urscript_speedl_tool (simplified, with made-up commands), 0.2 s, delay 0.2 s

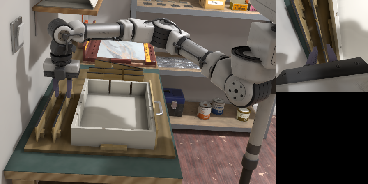R -220 504 1072, 0 99 13, 100 0 2, 30. Base. Camera 602, 3 41 91, 100 -7 0

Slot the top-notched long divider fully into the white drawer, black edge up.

speedl(in_tool([-0.005, 0.004, 0.128, 0.00, 0.00, 0.00]), a=5)
rq_move(186)
set_base([0.000, 0.000, 0.00])
